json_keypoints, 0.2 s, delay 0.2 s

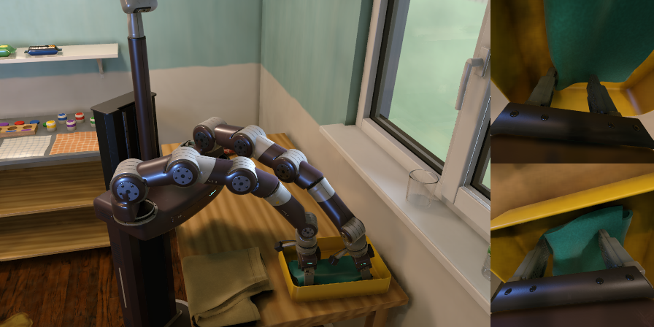R 488 132 29, 1 9 -100, -64 77 6, 81. L 647 253 36, 18 34 -92, -65 74 14, 52. Base. Camera 916 -908 1074, -47 73 -49, 84 55 1
{"right": {"points": [486.0, 121.3, 148.8, 520.0, 93.2, 26.2, 455.5, 170.8, 32.3]}, "left": {"points": [624.7, 213.0, 147.3, 623.1, 280.2, 41.5, 670.3, 226.6, 31.4]}, "base": [0.0, 0.0, 0.000]}

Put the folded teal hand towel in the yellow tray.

{"right": {"points": [482.9, 125.9, 148.6, 518.6, 94.8, 26.2, 450.9, 176.3, 31.8]}, "left": {"points": [624.5, 212.8, 147.2, 623.1, 280.1, 41.5, 670.4, 226.7, 31.4]}, "base": [0.1, -0.1, 0.000]}
